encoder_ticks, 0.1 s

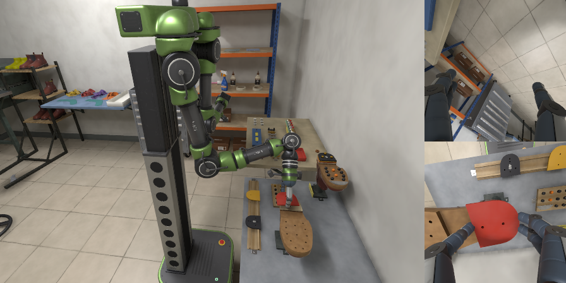R joints -14 4 102 -42 -111 -87, 478 -191 1026, 3 0 -100, 3 100 0, 72, tips 0 -44 145, 12 45 146, -12 45 146. L joints 79 -14 117 -28 -108 -33, 84 564 1004, -2 48 -88, -70 -63 -33, 126, tips 0 75 145, 12 -74 147, -12 -74 147. Torso joints 818. Base. Camera 306 -954 1703, -16 86 -48, 99 16 -3
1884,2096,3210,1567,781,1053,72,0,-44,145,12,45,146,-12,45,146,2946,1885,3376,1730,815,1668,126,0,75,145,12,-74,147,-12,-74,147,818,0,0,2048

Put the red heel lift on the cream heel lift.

1887,2132,3160,1572,764,1097,57,0,-10,137,12,15,141,-12,15,141,2948,1884,3377,1731,816,1667,126,0,75,145,12,-74,147,-12,-74,147,818,0,0,2048
